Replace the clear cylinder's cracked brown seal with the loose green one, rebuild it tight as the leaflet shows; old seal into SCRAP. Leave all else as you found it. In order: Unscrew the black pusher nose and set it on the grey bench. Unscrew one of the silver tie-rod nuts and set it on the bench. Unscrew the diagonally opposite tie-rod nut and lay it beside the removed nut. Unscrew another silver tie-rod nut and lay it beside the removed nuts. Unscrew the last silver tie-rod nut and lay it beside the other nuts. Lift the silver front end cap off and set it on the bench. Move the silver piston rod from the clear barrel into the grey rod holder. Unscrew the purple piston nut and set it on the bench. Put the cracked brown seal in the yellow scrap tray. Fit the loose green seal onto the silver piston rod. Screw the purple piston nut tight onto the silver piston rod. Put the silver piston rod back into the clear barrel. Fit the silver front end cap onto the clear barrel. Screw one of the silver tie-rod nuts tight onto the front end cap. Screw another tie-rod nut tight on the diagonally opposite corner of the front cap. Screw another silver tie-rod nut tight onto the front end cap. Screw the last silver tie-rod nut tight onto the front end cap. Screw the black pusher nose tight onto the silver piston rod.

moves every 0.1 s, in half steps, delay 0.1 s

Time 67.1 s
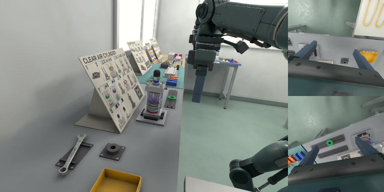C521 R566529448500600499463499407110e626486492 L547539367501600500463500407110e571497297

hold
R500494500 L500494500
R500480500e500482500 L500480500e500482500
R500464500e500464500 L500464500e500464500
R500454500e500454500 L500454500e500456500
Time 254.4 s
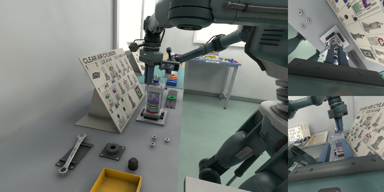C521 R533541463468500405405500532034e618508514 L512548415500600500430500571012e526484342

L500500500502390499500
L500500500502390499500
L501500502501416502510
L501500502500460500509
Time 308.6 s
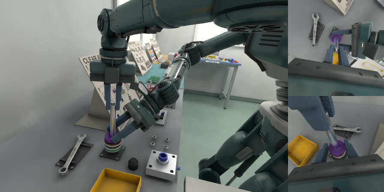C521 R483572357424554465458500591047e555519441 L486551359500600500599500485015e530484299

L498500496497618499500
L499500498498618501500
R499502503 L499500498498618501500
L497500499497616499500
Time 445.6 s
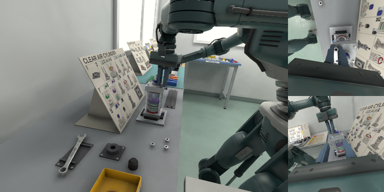C521 R533541463468500405405500532040e621513513 L526549412500600500426500568012e525486337

L500500500499616498500e498496501
L500500500498614501500
L500500500498614501500
L500500500499614498500
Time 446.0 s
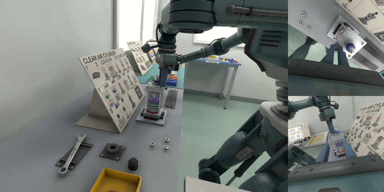C521 R533541463468500405405500532040e621513513 L526549412500600500505500600012e525486337

L500500500497614499500e499496503
L500500500497614499500
L500500500497614499500
L500500500499614498500
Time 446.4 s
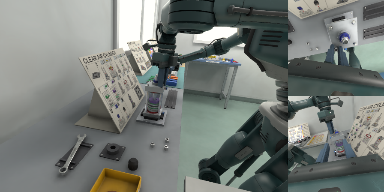C521 R533541463468500405405500532040e621513513 L526549412500600500580500560012e525486337

L500500500499606498510e499496503
L500500500498566501509
L500500500500522500500
L500500500500504500500
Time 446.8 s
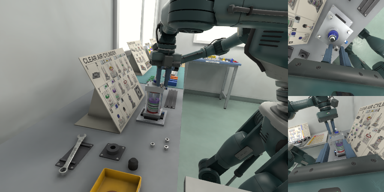C521 R533541463468500405405500532040e621513513 L526549412500600500599500513021e525486337

L500500500500492500500
L500500500500450500500
L500500500500408500500
L500500500501390502500e498498501
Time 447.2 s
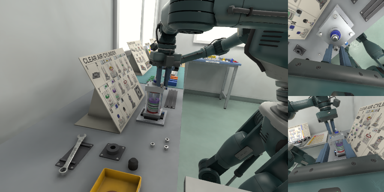C521 R533541463468500405405500532040e621513513 L526549412500600500588500548021e525486337

L500500500503386501500
L500500500503386501500
L500500500500386500500e500500500
L501500502500386500500
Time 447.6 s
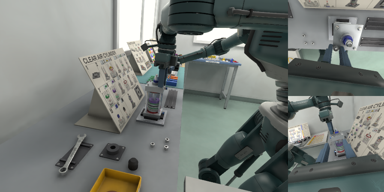C521 R533541463468500405405500532040e621513513 L526549412500600500520500598021e525486337

L500500500501386502500e499494503
L500500500501386502500
L498500501503386501500
L500502500502386499500e499500503
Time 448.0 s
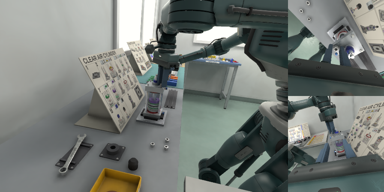C521 R533541463468500405405500532040e621513513 L526549413500600500438500578021e525486337

L499500498500386500500
L500498500501386502500
L501500502503386501500e498498501
L500502500503386501500
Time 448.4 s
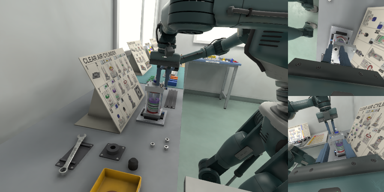C521 R533541463468500405405500532040e621513513 L526549412500600500400500492021e525486337

L500500500500386500500
L500500500500386500500
L500500500503386501500e498496501
L500500500503386501500
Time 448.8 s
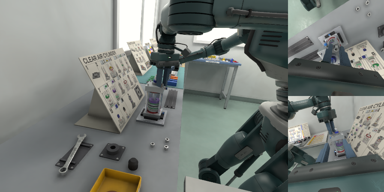C521 R533541463468500405405500532040e621513513 L526549412500600500442500418021e525486337

L499498498503386501500
L500500500500386500500e500500500
L500500500500386500500
L500500500501386502500
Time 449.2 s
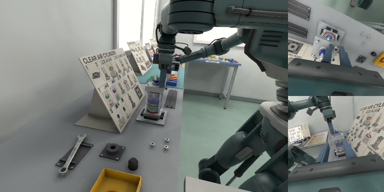C521 R533541463468500405405500532040e621513513 L526549412500600499515499401021e525486337

L500500500503394501500e499498498
L500500500502434499500
L500500500500478500500
hold
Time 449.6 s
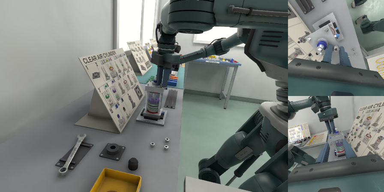C521 R533541463468500405405500532040e621513513 L526549412500600500561500421021e525486337

L500500500500500500500
L500500500
L500500500500500500479
hold
hold
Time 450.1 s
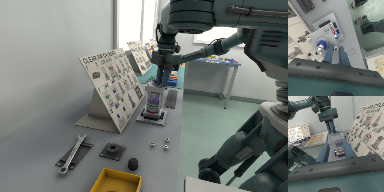C521 R533541463468500405405500532040e621513513 L526549412500600500561500421013e525486337

hold
L500500500500508500500
L500500500500548500500
L500500500500592500500
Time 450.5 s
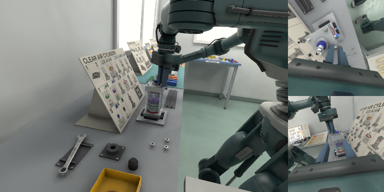C521 R533541463468500405405500532040e621513513 L526549412500600500548500412012e525486337

L500500500500612500500e498496501
L500500500497614499500
L500500500497614499500
L500500500497614499500
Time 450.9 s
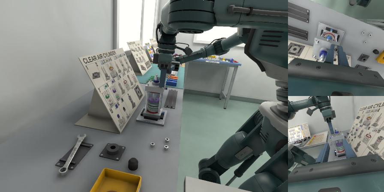C521 R533541463468500405405500532040e621513513 L526549412500600500465500406012e525486337

L500500500497614499500e499496503
L500500500497614499500
L500500500497614499500
L500500500497612499500
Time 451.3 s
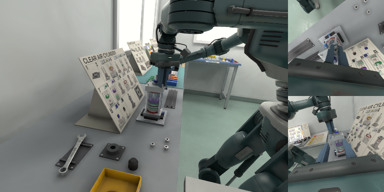C521 R533541463468500405405500532040e621513513 L526549412500600500406500467012e525486337

L500500500498614501500e499496503
L500500500498614501500
L500500500497614499500
L500500500497616499500e500498500
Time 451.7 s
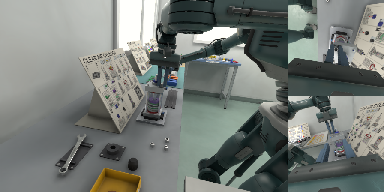C521 R533541463468500405405500532040e621513513 L526549412500600500413500550012e525486337

L501500502500616500500
L501500502500614500500
L500500500497614499500e499496503
L500500500497614499500
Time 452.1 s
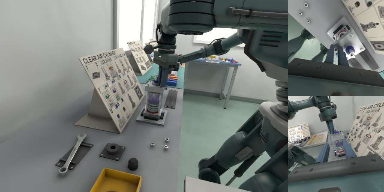C521 R533541463468500405405500532040e621513513 L526549412500600500483500599012e525486337

L500500500497614499500
L500500500499614498500
L500500500499614498500e499496503
L500500500498614501500
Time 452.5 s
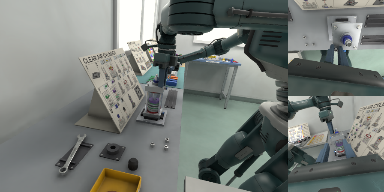C521 R533541463468500405405500532040e621513513 L526549412500600500565500576012e525486337

L500500500498614501500
L500500500497606499510
L500500500497566499509
L501500502500524500500
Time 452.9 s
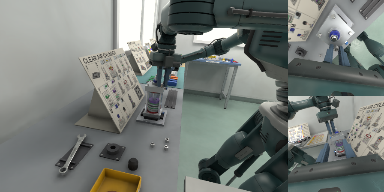C521 R533541463468500405405500532040e621513513 L526549412500600500599500515021e525487337

hold
L499500498500490500500e498492501
L499500498500450500500e501492502
L500500500501408502500
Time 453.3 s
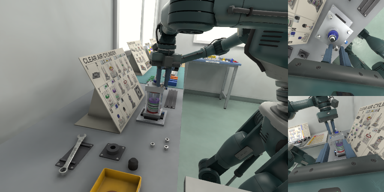C521 R533541463468500405405500532040e621513513 L526549412500600500596500529021e525486337

L500502500501390502500
L500500500502386499500e499500503
L500500500502386499500
L500500500501386502500
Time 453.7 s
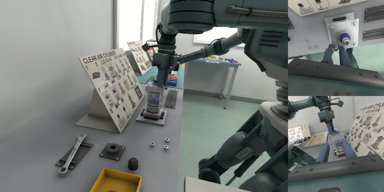C521 R533541463468500405405500532040e621513513 L526549412500600500541500591021e525486337

L500500500501386502500e500500500
L500500500503386501500
L500500500502384499500e499496498
L500500500500386500500
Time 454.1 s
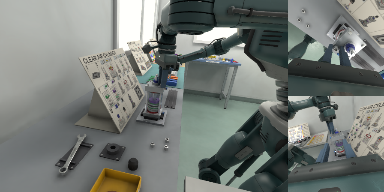C521 R533541463468500405405500532040e621513513 L526549412500600500456500590021e525486337

L498500501501386502500
L500500500503386501500
L500500500502386499500e499496498
L500500500500386500500
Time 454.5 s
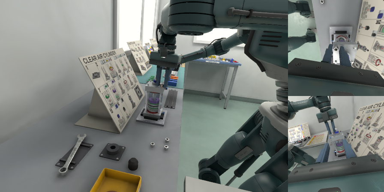C521 R533541463468500405405500532040e621513513 L526549412500600500401500514021e525486337

L500500500500386500500
L500500500503386501500
L500500500503386501500e499496503
L500500500500386500500
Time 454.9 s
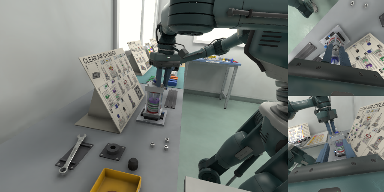C521 R533541463468500405405500532040e621513513 L526549412500600500419500441021e525486337

L500500500500386500500
L500500500503386501500
L500500500503386501500e499496498
L500500500503386501500
